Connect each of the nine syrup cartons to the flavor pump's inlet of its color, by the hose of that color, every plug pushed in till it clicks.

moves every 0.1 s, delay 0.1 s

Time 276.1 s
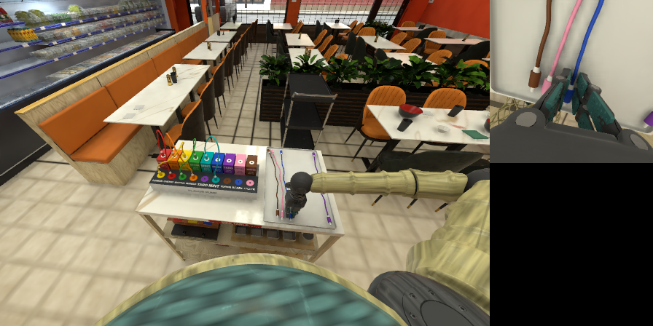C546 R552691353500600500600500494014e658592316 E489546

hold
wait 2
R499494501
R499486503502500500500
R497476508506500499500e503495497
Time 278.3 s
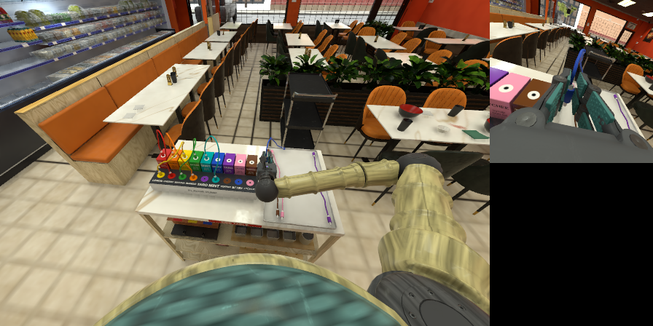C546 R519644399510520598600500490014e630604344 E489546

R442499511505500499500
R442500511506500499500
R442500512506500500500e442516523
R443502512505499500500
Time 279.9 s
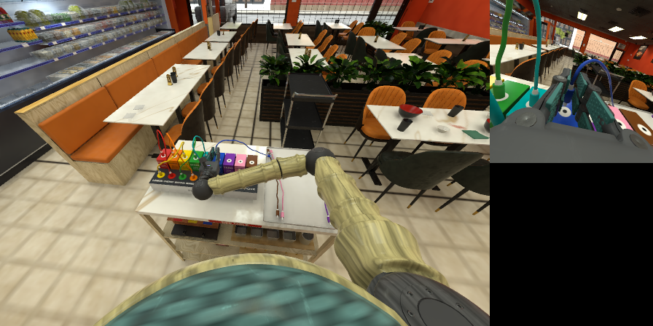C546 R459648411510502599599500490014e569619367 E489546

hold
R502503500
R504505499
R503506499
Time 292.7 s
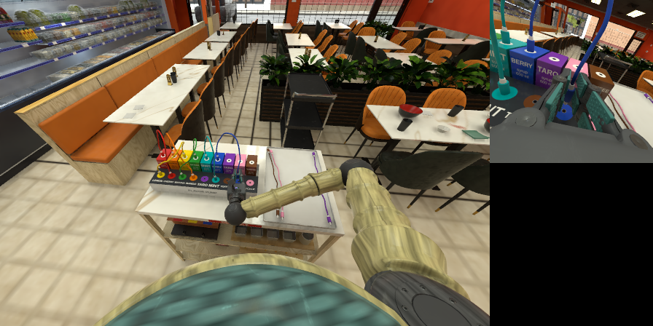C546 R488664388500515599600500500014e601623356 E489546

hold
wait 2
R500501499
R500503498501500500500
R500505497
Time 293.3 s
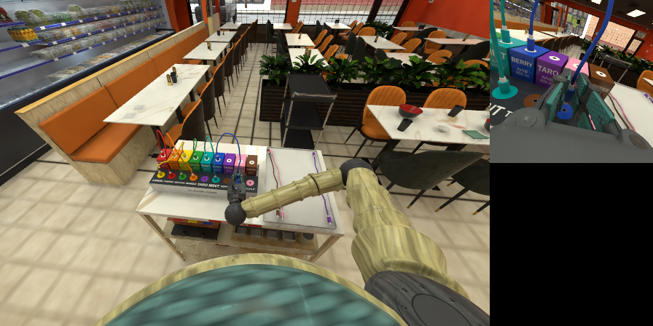C546 R488664388500515599600500500014e601623356 E489546

R500505496501499500500
R500504496
R501504498
R500505501
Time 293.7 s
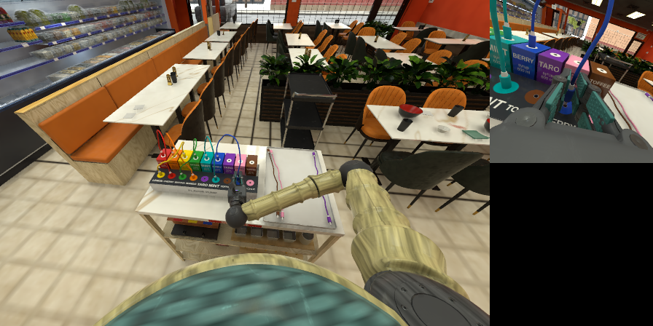C546 R488666386499514599600500501014e601625355 E489546

R500505502
R500503502
R500502502
R500501502
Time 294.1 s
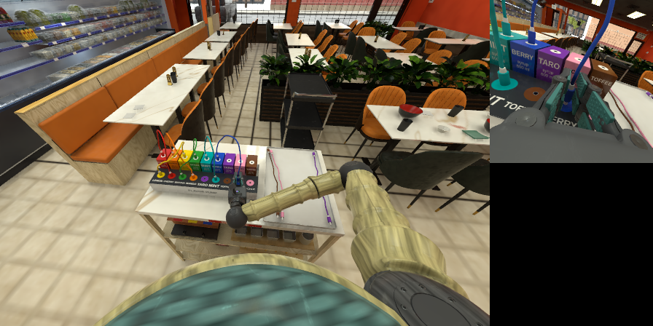C546 R488668387499514599600500501014e601625355 E489546

R500502502
R500502502
R500502502
R500502502
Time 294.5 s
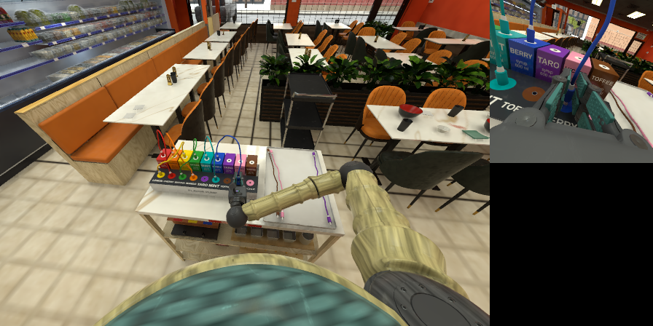C546 R488669388499514599600500501014e601625355 E489546

R500500500
hold
hold
hold
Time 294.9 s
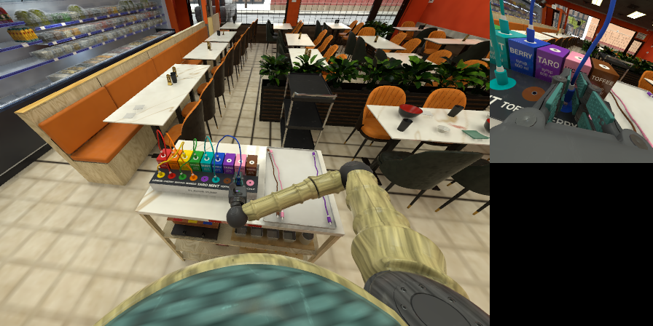C546 R488669388499514599600500501014e601625355 E489546

hold
hold
R499499499501500499500
R499500499
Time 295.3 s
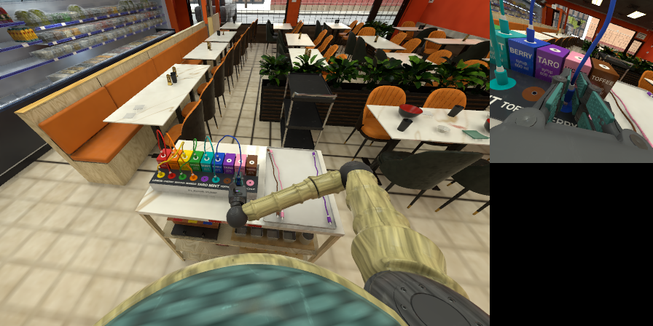C546 R488669388499514599600500501014e601625355 E489546

R499501499
R499504499
R500506500
R500508500
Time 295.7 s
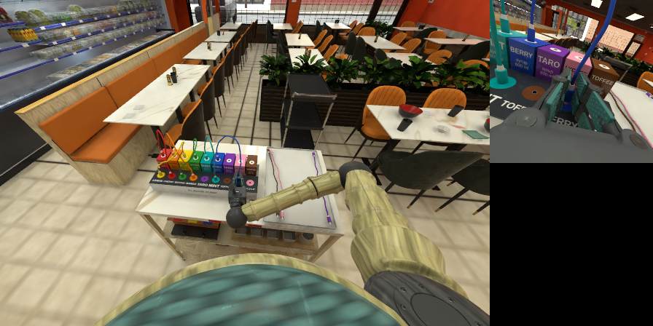C546 R488670388499513599600500501014e600626355 E489546

hold
hold
hold
R499508500
R499512500
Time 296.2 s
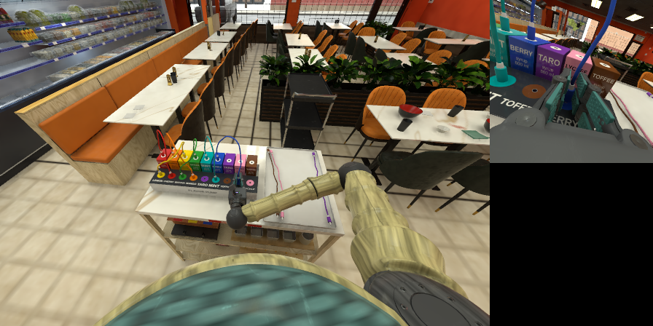C546 R488671388499512599600500501014e600626355 E489546

R500514500
R500514500
hold
hold
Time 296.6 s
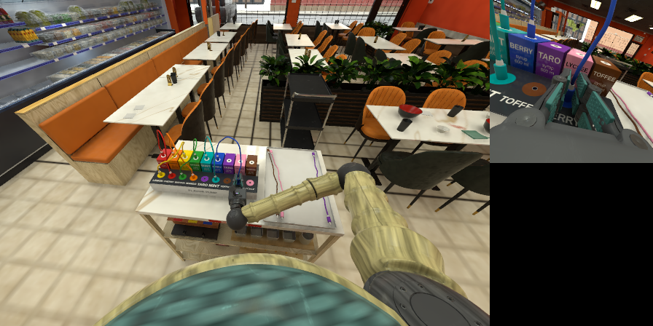C545 R488672388499511599600500501014e600627356 E489546

R499508501
R499504501
R499503500
hold
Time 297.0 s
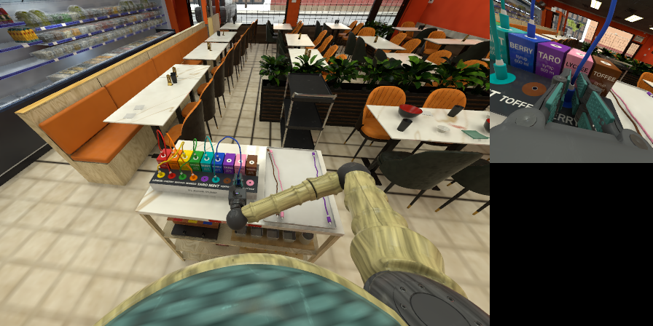C546 R488672388499512599600499501014e600627355 E489546

hold
R499500500500500500500
hold
hold
hold
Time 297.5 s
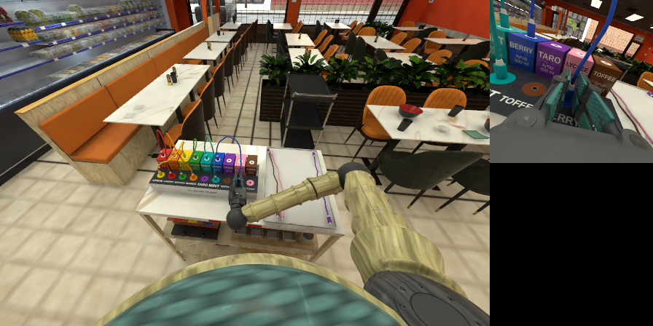C546 R488672388499512599600499501014e600626355 E489546

R499500500500500500513
hold
hold
hold
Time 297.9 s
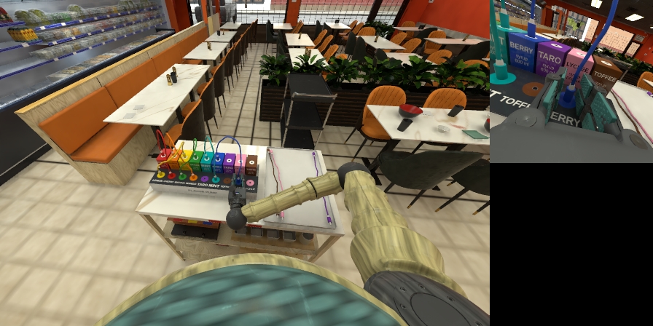C546 R488672388499512599600499501027e600627355 E489546

R500500498
R500500494499500500500
R501498489498500501500
R504494483497500501500
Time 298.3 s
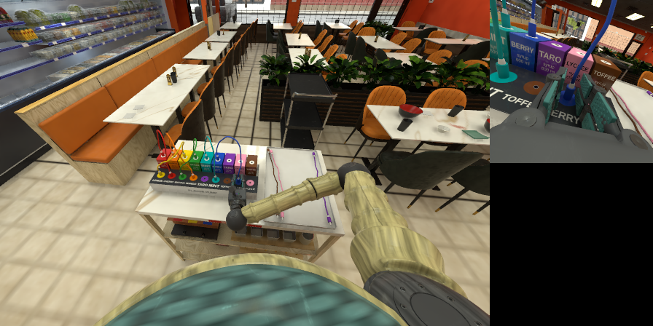C546 R488672386499513599600499501027e600627355 E489546

R511491480494500500500
R521489482488502500500
R531489486481503501500
R542490492474504501500
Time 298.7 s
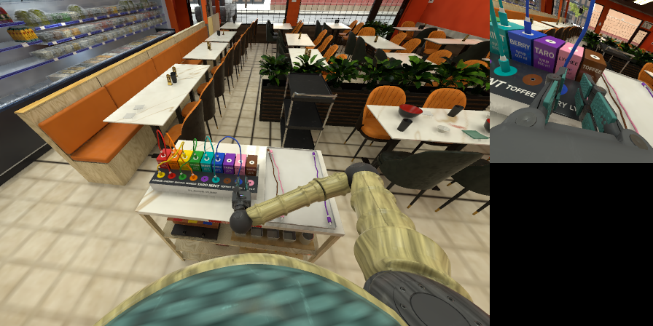C546 R495668379501527596600500499027e606625353 E489546

R549494495470504501500
R552500496469504502500
R552506493470504502500
R551511489473503501500e551471464
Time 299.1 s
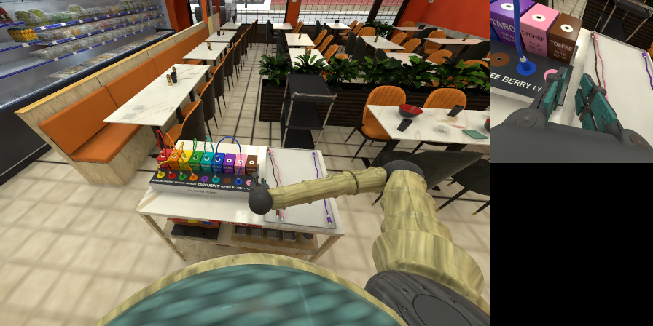C546 R516667376505565576600501493027e628612343 E489546

R550514484476502501500e549477459
R550515479480502502500
R550512475484501502500
R549508472486500501500
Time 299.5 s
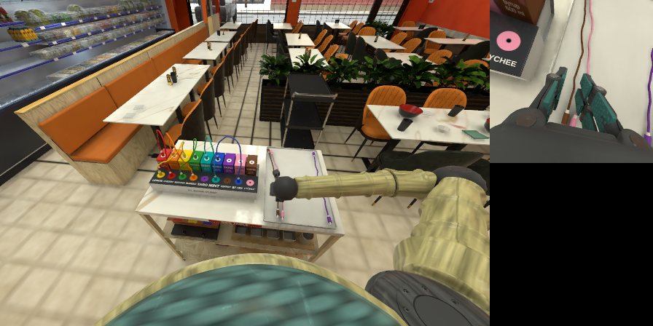C546 R537672368505586551599501490027e649601326 E489546

R550505471486500501500
R550504472486501501500
R549503472486501501500
R549502473486500501500
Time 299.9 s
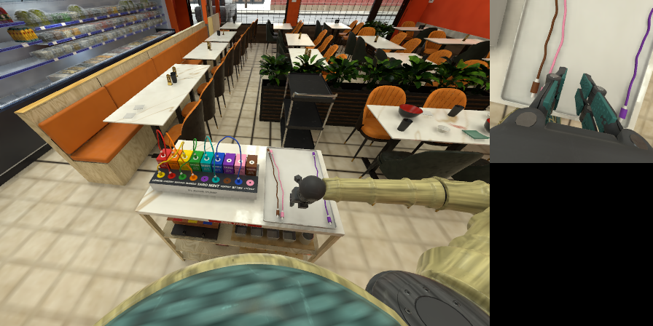C546 R559675356503594533599500489027e666590304 E489546

R549501473486500501500
R549501472486500501500
R547501473487501501500
R542502477488501501500
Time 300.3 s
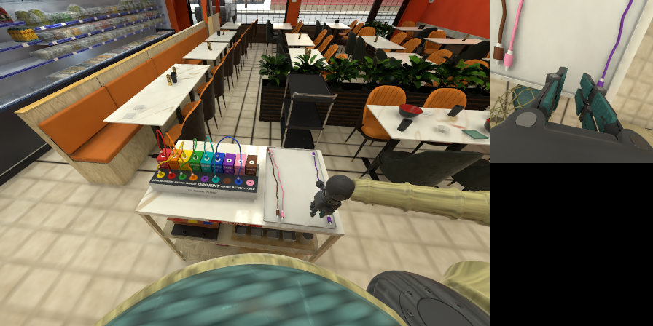C546 R580675344501599514599500489027e676579280 E489546

R534502481490500501500
R523501487493500500500
R514500492496500500500
Re500495497
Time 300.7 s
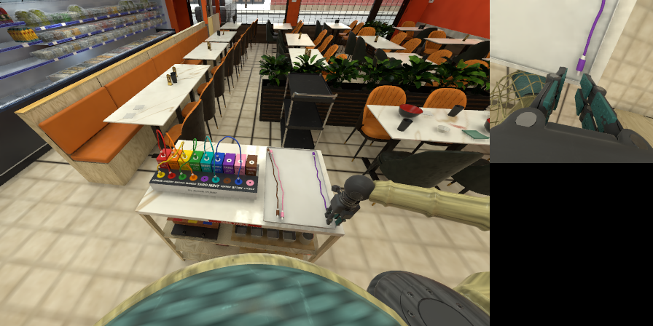C546 R593676337500600501599500488027e679574265 E489546

R501500499
hold
hold
R501504507499500497494
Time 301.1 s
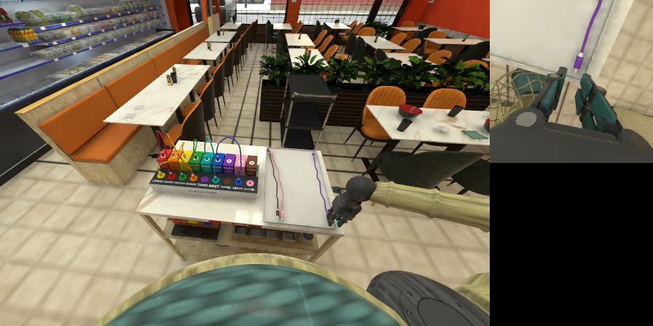C546 R595677336500600500599500489027e679573264 E489546

R502510515499499494500
R504517523499499491500
R505522527499499490500
R504523521500499492500
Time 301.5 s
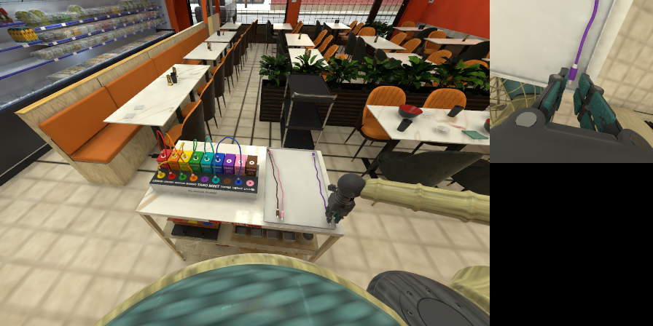C546 R596682343509600499599491490021e677577273 E489546

R502520511500499495500e494513520
R501513503e497508508
R499507500500500500500e499504502
R497503500501500504500
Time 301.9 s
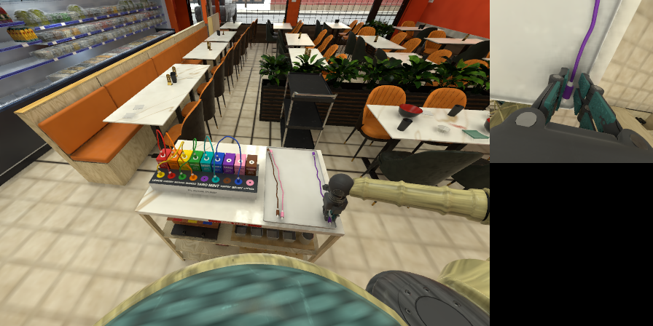C546 R597689348515599498598485491021e675581283 E489546

R496502501501500507500
R497500500501500509500
R497500499501500509500
R499500499501500506500
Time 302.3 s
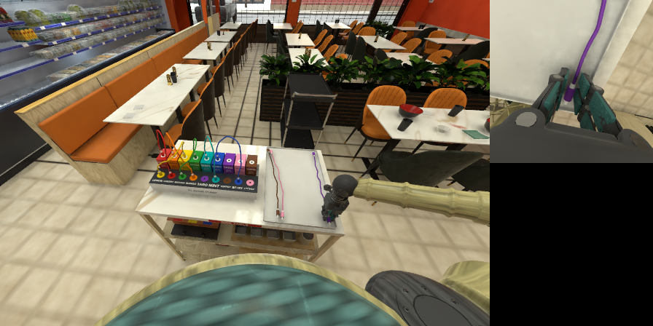C546 R596690348505600499599495491021e676580280 E489546

R501501500501500503500
R502502500500500502500
R501502500
R500501500
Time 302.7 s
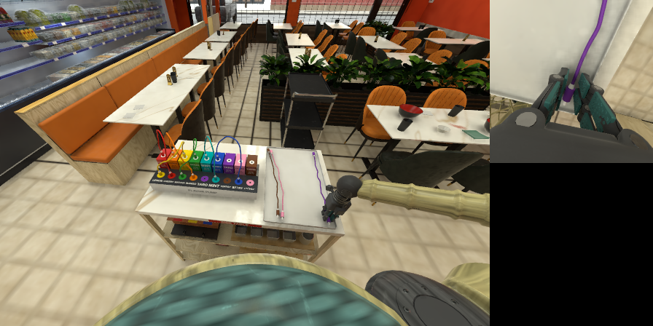C546 R596690348500600500600500491021e676579277 E489546

hold
R499500499500500500479
hold
hold
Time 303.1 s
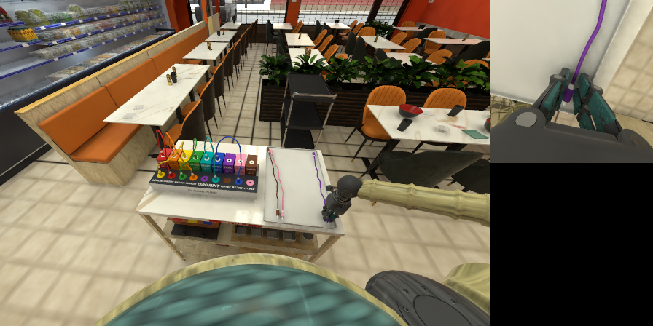C546 R596691348500600500600500491015e677579277 E489546

R499500500
hold
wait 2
R499494501
R498486503501500499500
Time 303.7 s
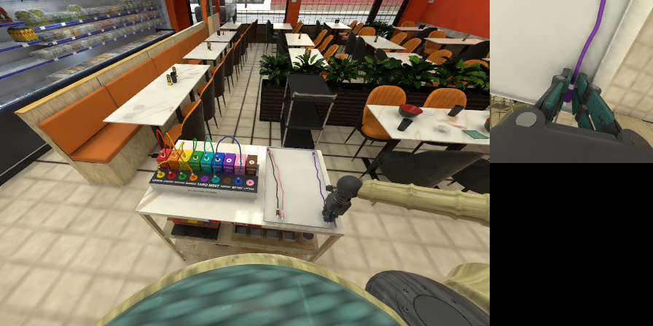C546 R596691348500600500600500491014e676579277 E489546

R492477508505500499500
R485472514509500499500
R476469522515500498500
R468469529520500498500
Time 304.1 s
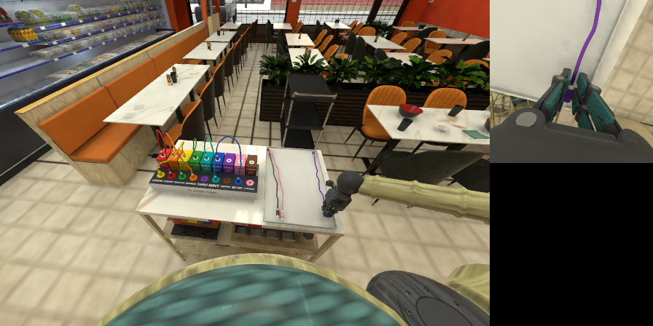C546 R593682352501600507600500491014e677578276 E489546

R462471533524500498500
R458473535527500498500
R457474535528500498500
R456474536528500497500e484520541
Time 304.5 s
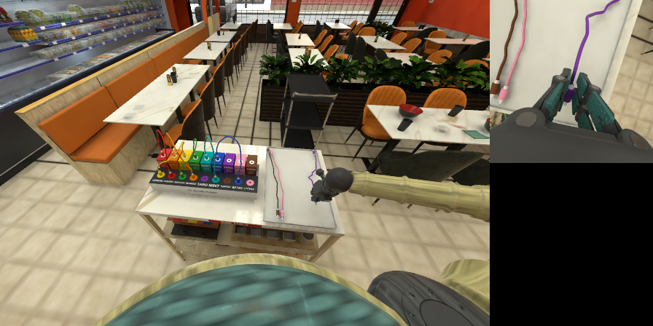C546 R578670365504592539600500491014e674580285 E489546

R457474536528500497500
R456474535528500498500
R457474535528500498500
R457474534527501497500
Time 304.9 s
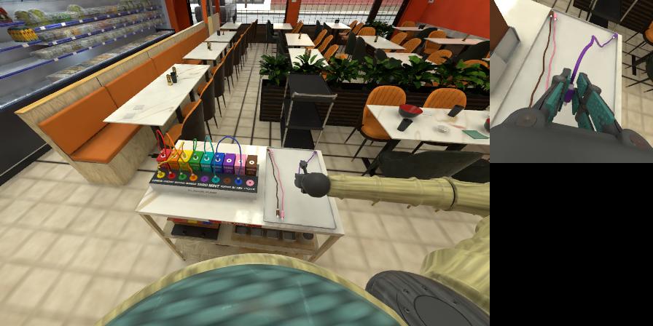C546 R559658381507569572600500491014e666589303 E489546

R456475533526501497500
R454478531525500497500e460531547
R451483526522500497500e457532545
R448487521518500498500e452530544
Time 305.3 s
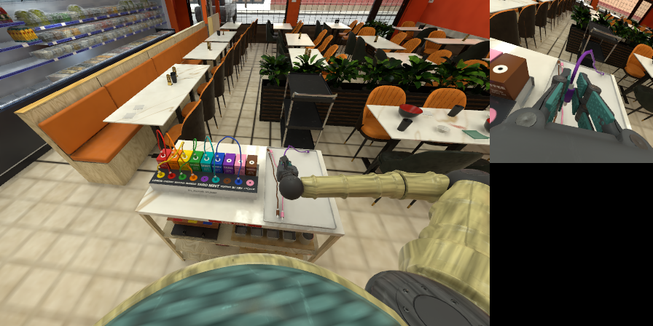C546 R541647395509537592600500490014e651601324 E489546

R444492516513500498500e449527543
R442497513510500499500
R441500510508500499500
R441501509508500499500
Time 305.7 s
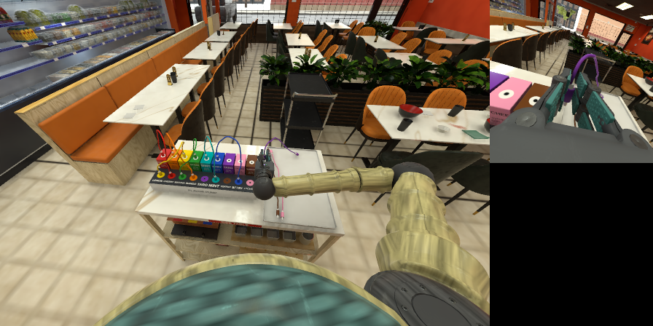C546 R517643403510517598599500490014e630612342 E489546

R441502509507500499500
R442503509506499499500
R448506508506499499500e449517518
R455507506505500499500
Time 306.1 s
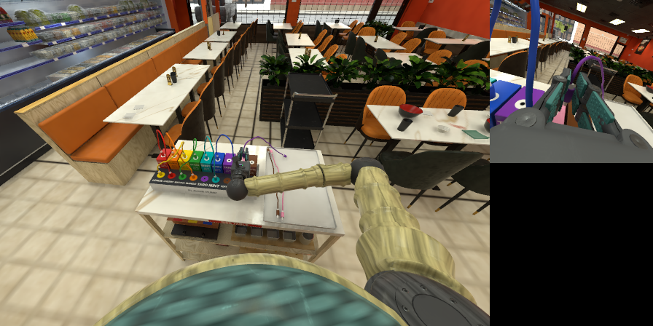C546 R492644407510506599599500490014e604620355 E489546

R466507504503500500500
R475506503
R485504502
R491502501
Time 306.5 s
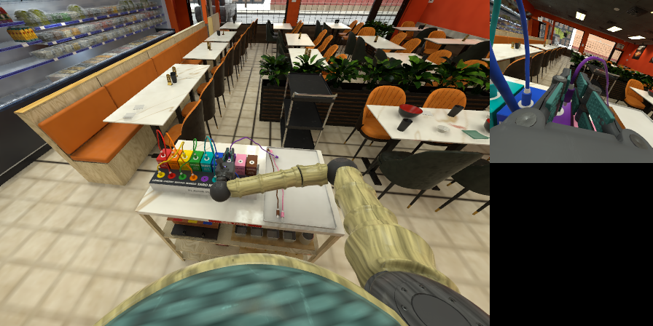C546 R477648409510501599599500490014e589625360 E489546

hold
hold
hold
hold
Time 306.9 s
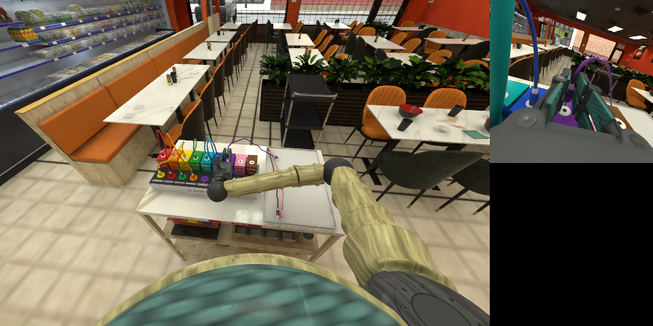C546 R474648409510501600600500490014e586626360 E489546

R501503500
R502506500
R501506500
R500505500
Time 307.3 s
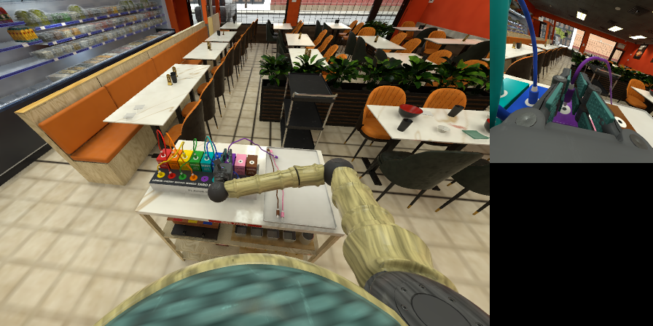C546 R475649409510501599600500490014e587626360 E489546

R499506500
R500508500
R500509500
R500510500
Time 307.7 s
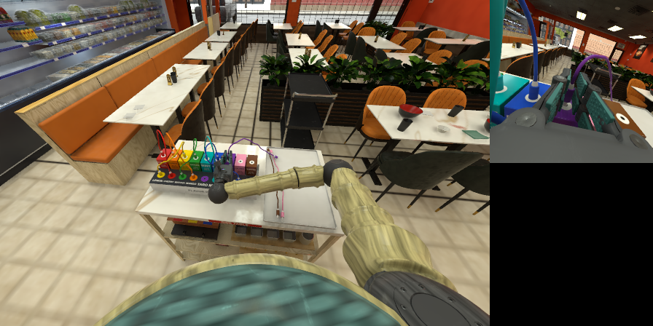C546 R475652410510501599599500490014e587627360 E489546

hold
hold
hold
hold
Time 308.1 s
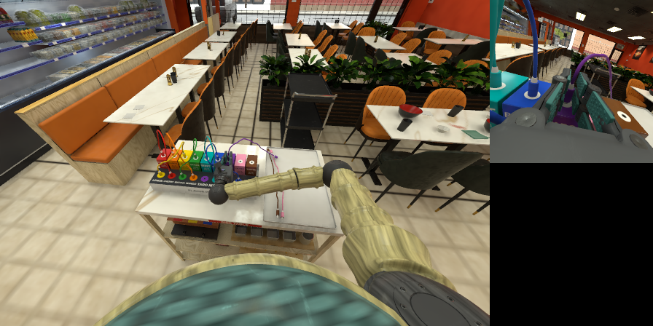C546 R475653410510501599599500490014e586628360 E489546

R499508500
R499512500
R500515500
R500516500
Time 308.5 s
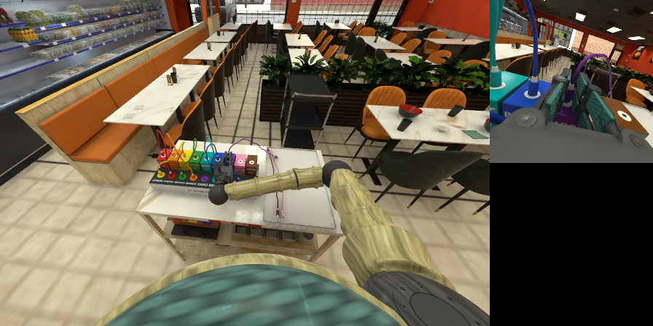C545 R475654410511500599599500489014e586629360 E489546

R500513500
R499512500
R499508500
R500503500
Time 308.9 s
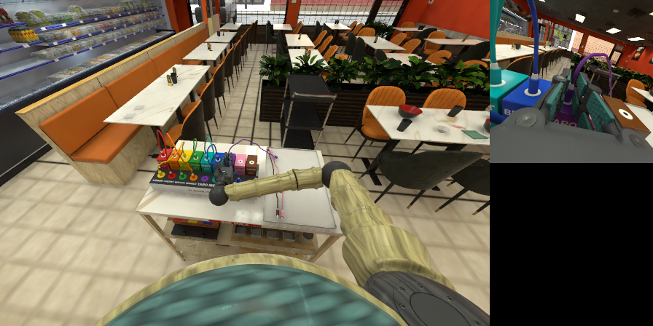C545 R475655410510499599599500490014e586629360 E489546

R500502500
hold
hold
hold
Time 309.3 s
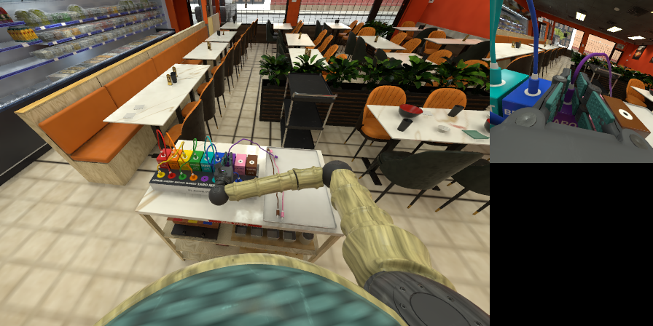C546 R475655410510501599599500490014e586629359 E489546

hold
hold
hold
R500500500500500500500
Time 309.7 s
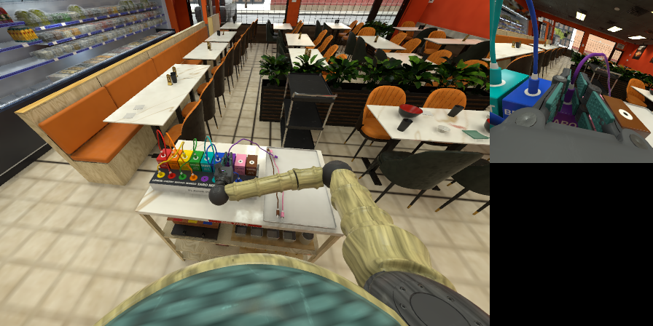C546 R475655410510501599599500490014e586629359 E489546

hold
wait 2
R500500500500500500513
hold
hold
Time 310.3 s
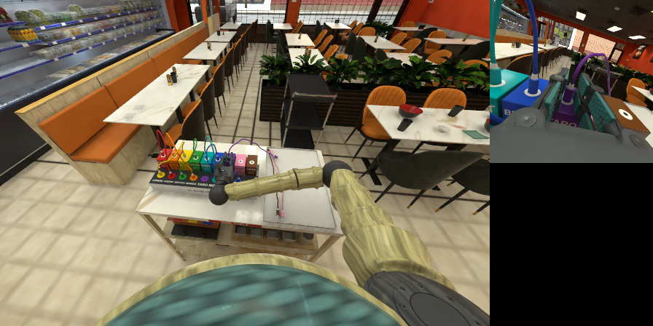C546 R475655410510501599599500490028e586629359 E489546

hold
R499500499
R499500495
R499500490500499500500
R500497484498498500500
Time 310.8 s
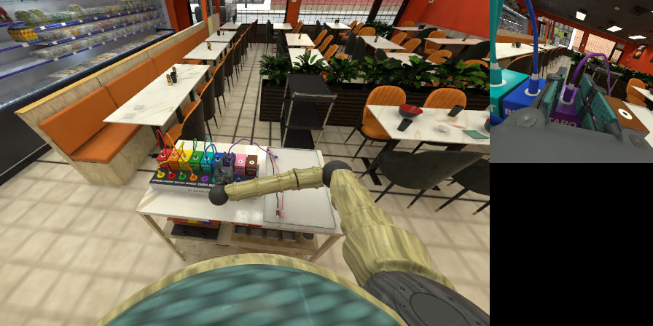C546 R475655409510501599599500490027e586629359 E489546

R503493481495497499500
R509487480489494499500
R515484483483491499500
R523482489477487498500
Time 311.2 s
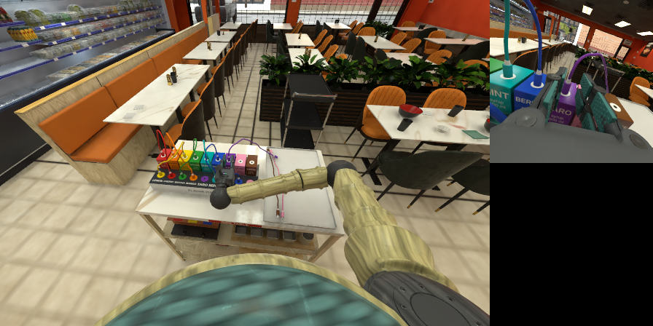C546 R477652401505510599600499495027e592626358 E489546

R528481496473484497500
R533483502472482495500
R535488508473480492500e565450475
R535493514475478490500
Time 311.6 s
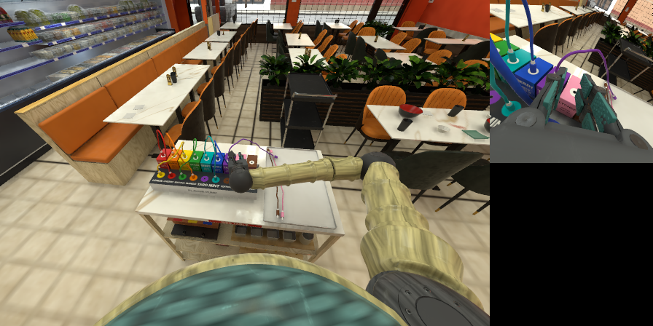C546 R488645399486545588598496518027e616610353 E489546

R536497519477477489500
R536499521479477489500
R536499522481478489500
R536499523481477488500e516472489
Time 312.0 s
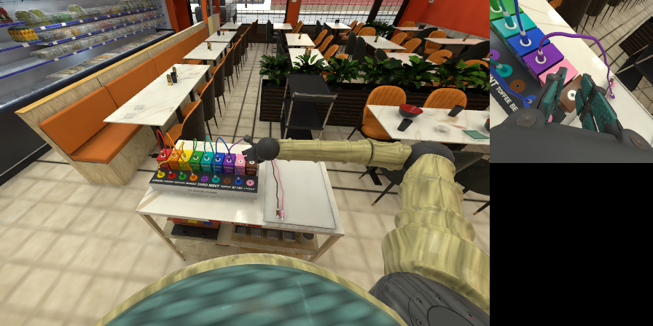C546 R503644406471574561586492550027e636590343 E489546

R536502524482477488500e506481496
R537505525484476488500e500486501
R538511529487474487500e493491507
R538517532490472486500e487499512
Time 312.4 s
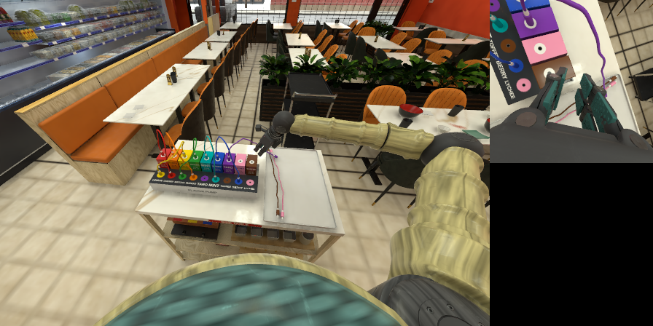C546 R519644416470591529563495578027e640581340 E489546

R537524534493471486500
R537528536496470487500
R537529537498470487500
R536529535499471487500
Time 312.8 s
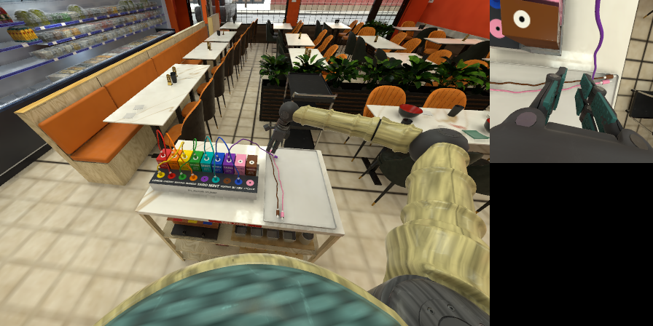C546 R536654430481598508524497597027e634581345 E489546

R532526532499473488500
R526522527499478489500
R518515519500485492500
R511509511501490495500e492505506
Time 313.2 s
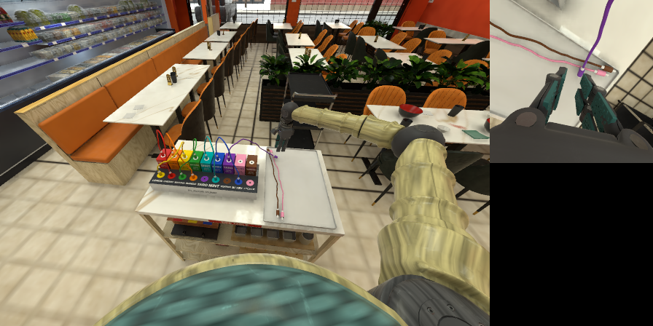C546 R550666444495600500484500599027e625583352 E489546

R504503504
hold
R499498500
hold
